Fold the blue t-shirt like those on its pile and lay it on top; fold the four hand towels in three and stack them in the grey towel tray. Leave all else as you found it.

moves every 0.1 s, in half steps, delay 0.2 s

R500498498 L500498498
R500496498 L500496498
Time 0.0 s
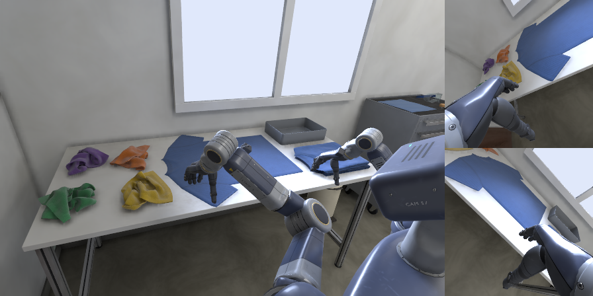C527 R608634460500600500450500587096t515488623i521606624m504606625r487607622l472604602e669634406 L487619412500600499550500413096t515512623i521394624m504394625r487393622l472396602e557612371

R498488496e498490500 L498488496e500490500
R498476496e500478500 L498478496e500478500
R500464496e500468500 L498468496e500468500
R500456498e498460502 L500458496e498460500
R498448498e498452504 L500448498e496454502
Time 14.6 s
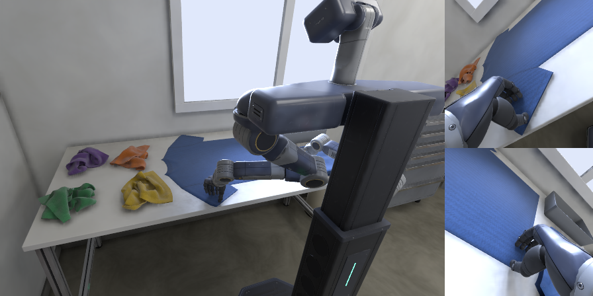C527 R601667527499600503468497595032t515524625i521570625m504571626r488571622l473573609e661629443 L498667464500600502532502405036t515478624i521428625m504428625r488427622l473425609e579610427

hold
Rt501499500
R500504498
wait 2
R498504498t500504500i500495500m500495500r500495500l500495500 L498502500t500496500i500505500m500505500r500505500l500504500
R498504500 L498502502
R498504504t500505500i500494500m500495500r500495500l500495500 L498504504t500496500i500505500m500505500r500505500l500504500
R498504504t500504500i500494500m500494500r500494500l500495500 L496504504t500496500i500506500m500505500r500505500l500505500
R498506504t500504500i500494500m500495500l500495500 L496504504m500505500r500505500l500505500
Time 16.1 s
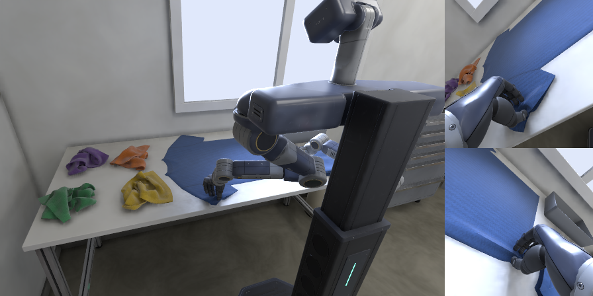C527 R601667529499600503468497595010t515532624i521556626m504557626r488557622l472560609e660629444 L498667466500600502532502405016t515471624i521441626m504440625r488440622l472437609e578610428

R498506502t500505500i500493499m500494500r500494500l500495500 L498504504t500495500i500507499m500505500r500505500l500506500
R498506502t500505500i500495499m500494500r500494499l500495500 L498504504t500495500i500507499m500505500r500506500l500506500
R498506502t500503499i500498499m500499499l500494500 Lt500495500m500505500r500506500l500506500
R500506500t502520493i499489496m500495497r500498500 Lt500495500i500505499m500505500r500506500l500506500
Rt505536483i497481491m501490494 L500506500t500494500m500505500
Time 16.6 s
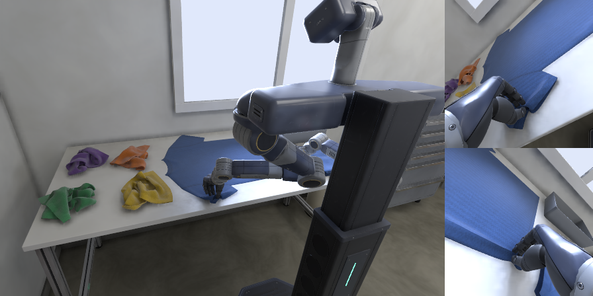C527 R600667530499600503468497595001t514534625i521550626m504550626r487548621l472552609e659630445 L497667467500600502532502405002t515465625i521449626m504448626r488449622l472447610e577611428

Rt507545474i496475486m501487493 L500506500500500500500t501490497i499505498m500503498
Ri496476487 Lt503472489i498515494m501508496
Lt506458477i497523488m501512493
L500504498t507455474i497526486m501513493
hold
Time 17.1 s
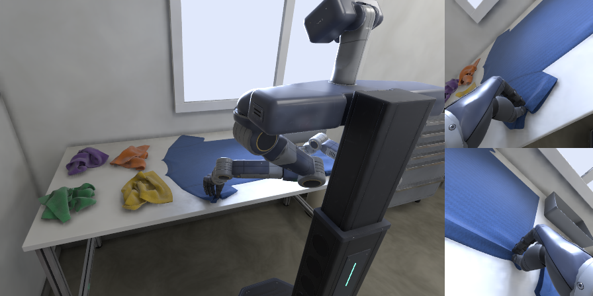C527 R600667530499600503468497595000t515536624i521550626m506551625r487547622l472549609e659630445 L497667467499600502532502405000t514463625i520450625m505451625r488453622l472451610e577610428

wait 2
Lm502513493
Lt508457474m502514493
hold
R500502500 L498498500
R500498500 L498488500
R500494500498500498500 L498474502
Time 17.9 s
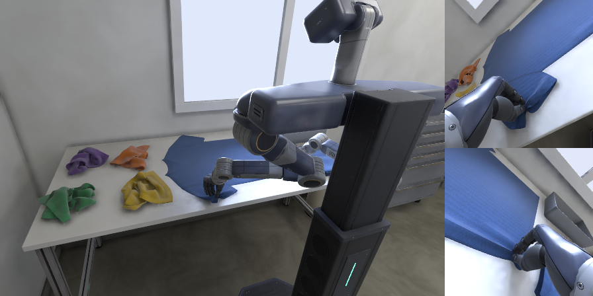C527 R600667530499600503468497595000t515536624i521550626m506551625r487547622l472549609e659630445 L497667467499600502532502405000t514460624i522451625m504451626r488453622l472451610e577610428

R500488500 L498460506498500500500
R498484500498500500500 L496454510
R498482500498500500500 L494452514
R496482502498500498500 L492452518498500498500
R496482506496500498500 L492454520
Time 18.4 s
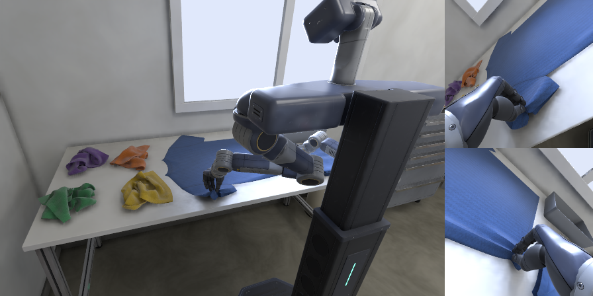C527 R600664531500600501468499595000t515537624i521550626m506551625r487547622l472549609e659629448 L497658469499600501532501405000t514460624i522451625m504451626r488453622l472451610e577610431

R496482508 L490456524496500498500
R498482510496500498500 L488458530
R496482510496500498500 L487460534498500498500
R494484512 L487464536498500498500
R494486514496500498500i497474486 L485468538496500500500e479486544
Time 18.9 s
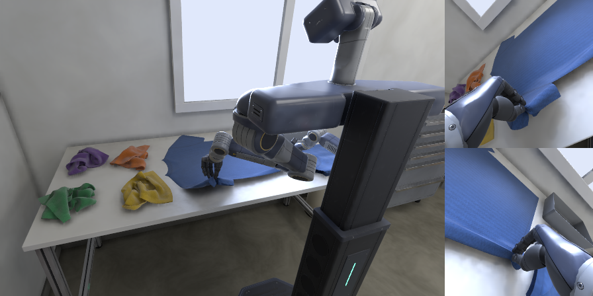C527 R599660533501600497468503595000t515537624i521550626m506551625r487547622l472549609e659628455 L494645477501600498532498405000t514460624i522451625m504451626r488453622l472451610e571611440

R494486514 L485472540496500500500
R494488514496500498500 L487476542498500498500
R494490514496500498500 L485478542498500498500
R494492516496500498500 L483480544496500498500
R492492516496500500500 L483482546496500498500
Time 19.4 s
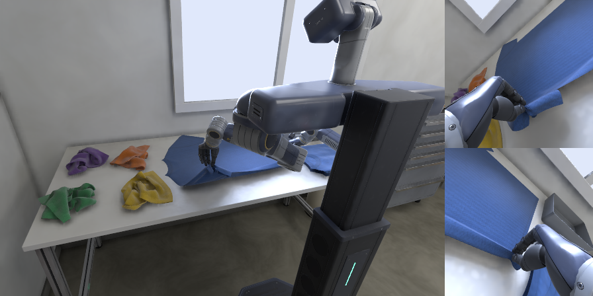C527 R598656537503600493468507594000t515537624i521550626m506551626r487547622l472549609e659625464 L490638488502600494532494405000t514460624i522451625m504451626r488453622l472451610e565607451

R492494516496500500500 L483484546496500500500
R494494516496500498500 L485488544496500500500e480478530
R494496514 L487492536
R494496510498500500500 L488494528500500500500
R496496504 L492496518500500500500
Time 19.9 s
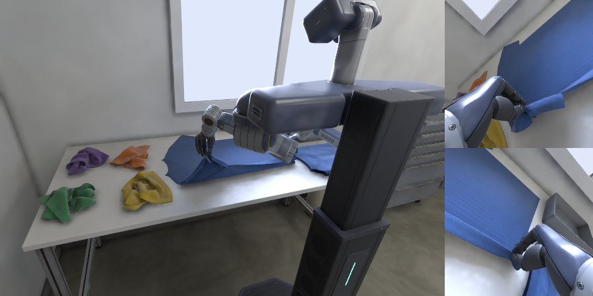C527 R596655542504599489468511594000t515537624i521550626m506551626r487547622l472549609e658622472 L486634501503599489532489406000t514460624i522451625m504451626r488453622l472451610e559602460

L496498506
hold
L500500496500500500500
L500500498
hold
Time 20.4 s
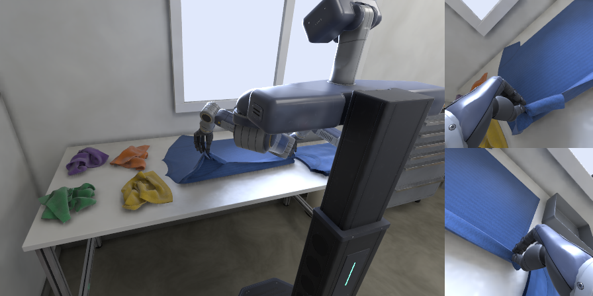C527 R596654544504599489468512594000t515537624i521550626m506551626r487547622l472549609e658621473 L485633504503599489532488406000t514460624i522451625m504451626r488453622l472451610e557601461

hold
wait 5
R498500502498500498500 L496502508
R496500506496500498500 L492504522498500498500
R494500512494500498500 L487508534496500498500
R494500514494500496500 L483512542496500498500
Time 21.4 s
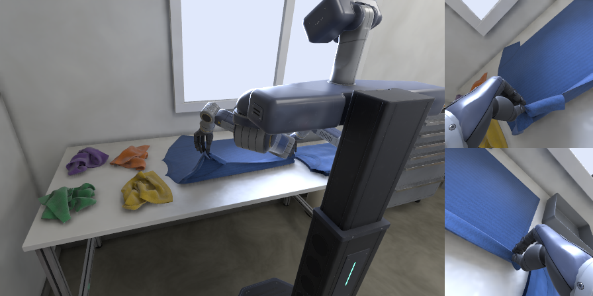C527 R595655544504599488468513594000t515537624i521550626m506551626r487547622l472549609e658620475 L484633506504599488532488406000t514460624i522451625m504451626r488453622l472451610e556600462

R494502516494500496500 L483514546496500498500e474486522
R494502516492500498500 L483516548496500498500e472484522
R494502516492500498500 L483520550496500500500
R494504516494500496500 L483522548496500500500
R492506516492500496500 L483524546496500498500
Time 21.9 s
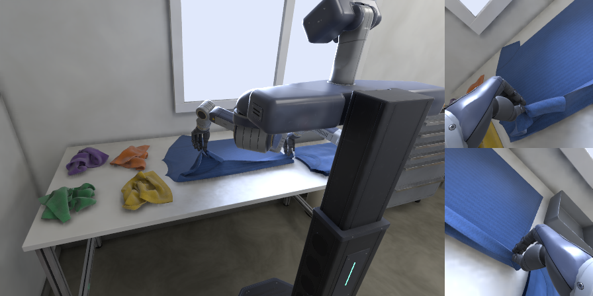C527 R594655549507598481468520593000t515537624i521550626m506551626r487547622l472549609e655616482 L480637519506598484531483407000t514460624i522451625m504451626r488453622l472451610e548597468

R492504516492502498500 L483524546496500498500
R492506518492500498500 L485528544
R494508516492500496500 L485532542498500500500
R494510516494500496500 L485536542496500498500
R494512516494500498500 L485538540
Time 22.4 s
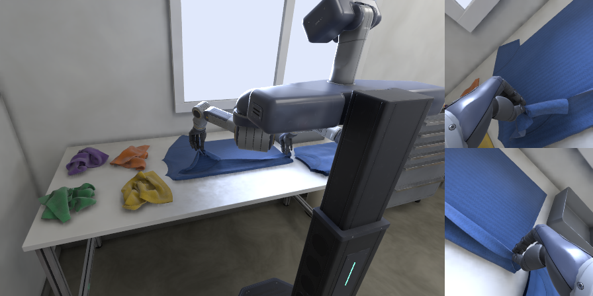C527 R592658554509596473469529591000t515537624i521550626m506551626r487547622l472549609e650612489 L476645532507598479531478407000t514460624i522450625m504451626r488453622l472451610e537596472

R492514516492500498500 L487540536498498500500
R492514516492500496500 L489540532496498500500
R494516514492500496500 L490540528
R496516512492500498500 L490540522498500498500
R496512508494500498500 L492534516
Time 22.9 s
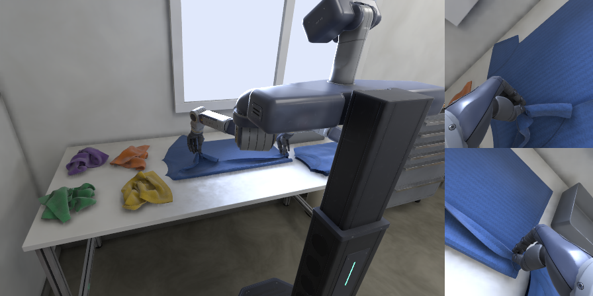C527 R591661558512593466470537588000t515537624i521550626m506551626r487547622l472549609e645609495 L472656543508596475531474409000t514460624i522450625m504451626r488453622l472451610e524595474

R496508506496500498500 L494524510500500500500
R498504502 L498512504
hold
hold
hold
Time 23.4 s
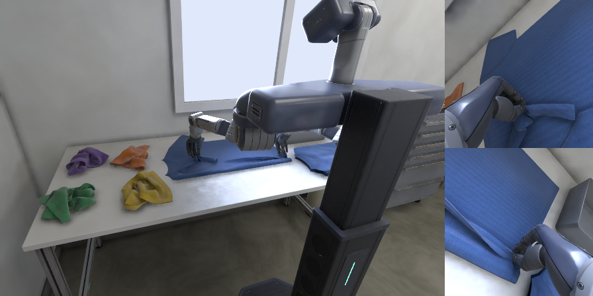C527 R590664560514591461471541586000t515537624i521550626m506551626r487547622l472549609e641608497 L471664547509596474531472409000t514460624i522450625m504451626r488453622l472451610e518595474

hold
hold
L500498496
L500496494
hold
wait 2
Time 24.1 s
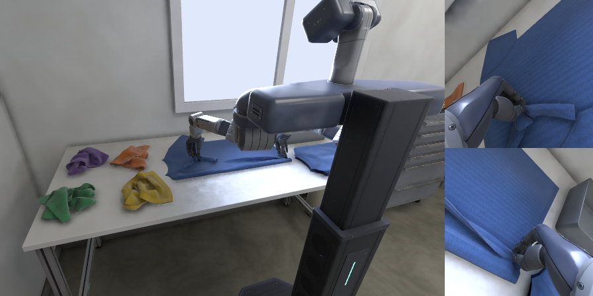C527 R590664560513591461471541587000t515537624i521550626m506551626r487547622l472549609e642608497 L471663546509596474531472409000t514460624i522450625m504451626r488453622l472451610e518595474

hold
R500498500502500502500t506539479i497478489m499489494r500502500l500502500 L500498500t506462478i496522488m501511493r500498500l500498500
R500498502504500502500t503519491i499494497m499502498r499511501l499508501 L498498504504500502500t503483491i498502498m500498497r499489501l498492501
R498498504506500502500t501495499i500514501m498516500r499521500l499518501 L498498504506500502500t502509500i500486501m501482500r499477502l499481501
R498498504506500502500t500484500i499519500m499520500r500521500l500519500 L500498502506500502500t502520501i499484500m500479501r500475501l500480500
R498498504506500502500t500480502i500521500m499517500r501513499l501512499 L498498504t502524502i499480499m501481500r501486499l501487499e498494502
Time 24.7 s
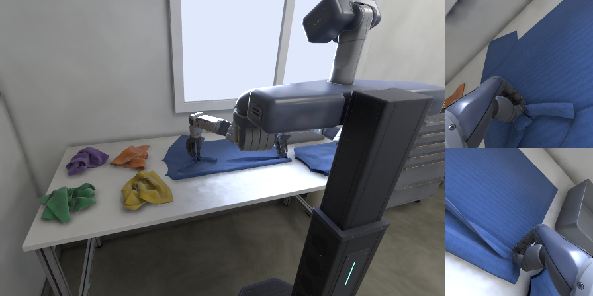C527 R590664561512592464471538588001t515539623i521554626m505557625r487558622l471558610e642608497 L470663547508597476531475408000t513458622i521445626m503444625r487441623l470441611e518596474

R498498502506500502500t500488501i500511499m500507500r501506500l501508499e504498500 L498498504504500502500t500514500i499487499m501492499r501496498l501493499e496494504
R498498502506500502500t500497500i500503499 L498498504506500502500t500504500i500494500l501496499
R498496504506500502500m500499500r500501500 L500498504506500502500
R498498502506500502500 L498498504506500502500t500499500i500501500
R498498502506500502500 L498498502i500501500
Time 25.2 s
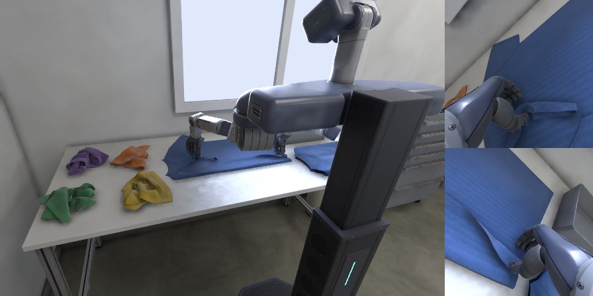C527 R589664563511594469470533590035t515522624i521572625m504572625r488572622l472573609e643609496 L470663550507598480531479407038t515480624i521427625m504427625r488427622l472426609e519596474

R500498502504500502500 L500498500502502500500
L500498498
hold
R498498496
hold
hold
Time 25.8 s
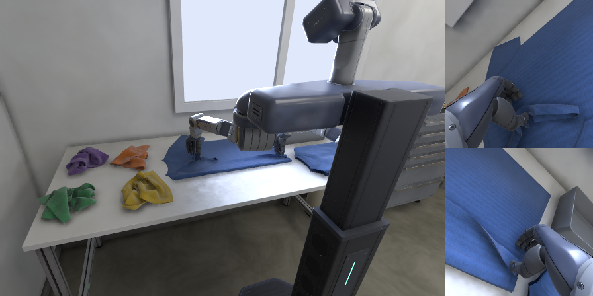C527 R589664564509595472469530590035t515522624i521572625m504572625r487572622l472574609e644609495 L469663551506598482531481407037t515479624i521428625m504427625r488427622l472426609e519596474

R496496508506500502500 L496498506506498502500
R492494518512500504500 L492496518512498504500
R488492526518500506500 L490492526516500506500
R488488530522500506500 L488488530518500506500
R490482524520500506500 L492484522518500506500
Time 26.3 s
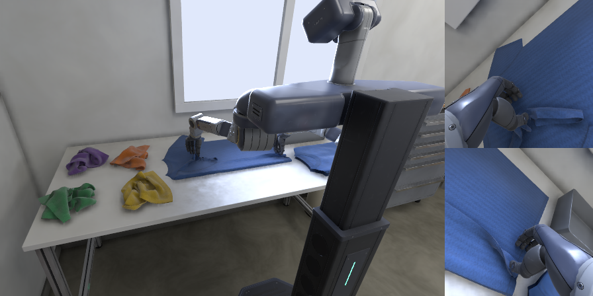C527 R588663567508597477469524592035t515522624i521572625m504572625r487572622l472574609e644610495 L468663554504599488532487406036t515479624i521428625m504427625r488427622l472426609e519596474

R492476516518500506500 L496478508516500506500
R496468510514500504500 L500470500
R498460506510500504500 L500460498
R498450504506500504500e510484508 L500450498
R498442502506500502500 L498444496e510474510
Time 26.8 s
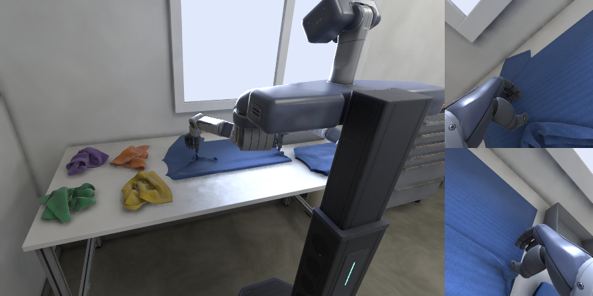C527 R585657574503600493468507594035t515522624i521572625m504572625r487572622l472574609e645611494 L467657559500600500532500405036t515479624i521428625m504427625r488427622l472426609e522595474

R500436500506500502500 L500438496
R500436500506500502500 L502438496
R500444500 L500448496
R500460496502500500500 L500460498
R498478496 L500478498
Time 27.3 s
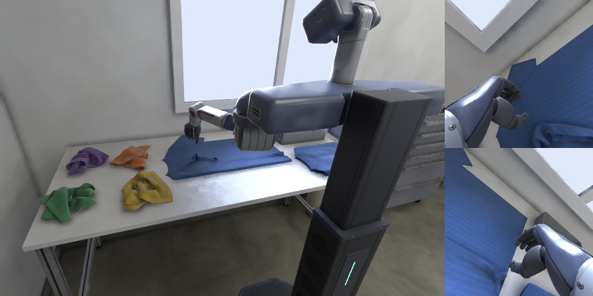C527 R585641575500600499468501595035t515522624i521572625m504572625r487572622l472574609e648606496 L467642559500600500532500405036t515479624i521428625m504427625r488427622l472426609e526589476

R498492498
hold
hold
L506502480
L513504464
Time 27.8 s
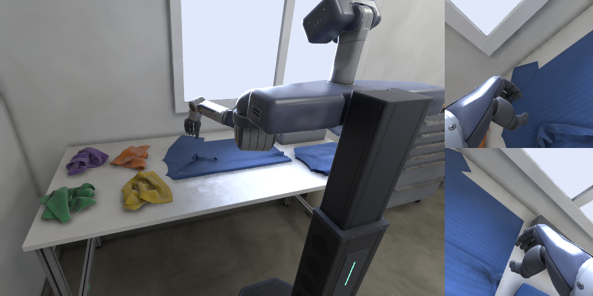C527 R585638575500600500468500595035t515522624i521572625m504572625r487572622l472574609e648605496 L467638559500600500532500405036t515479624i521428625m504427625r488427622l472426609e526588477

L523510450e548518487
L527516440
L527524436
L527532434
L525538438500500498500
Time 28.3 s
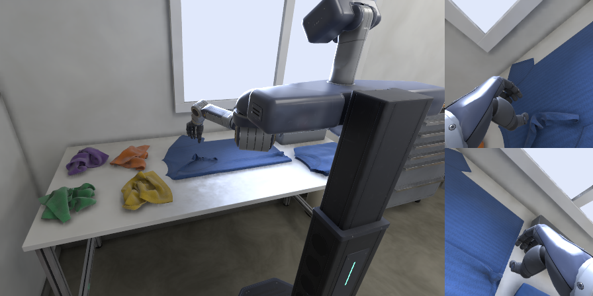C527 R585638575500600500468500595035t515522624i521572625m504572625r487572622l472574609e648605496 L472641547500600500532500405036t515479624i521428625m504427625r488427622l472426609e539595472

L521540444e534530471
L517546446500500500500e530530470
R500498498 L515552450502500500500e525536466
L511556460502500500500e515536468
L508556472502500500500e508532474
